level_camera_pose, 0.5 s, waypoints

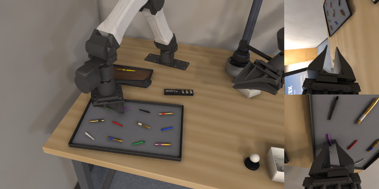R -73 582 616, 0 100 0, 20 0 -98, 22. L 289 459 599, -78 45 -43, 38 89 25, 26. Camera 1398, 0 64 77, 100 0 0
R482645404500600500520500402022 L572615400422545457538589525026

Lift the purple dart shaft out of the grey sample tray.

R482645404500600500520500402000
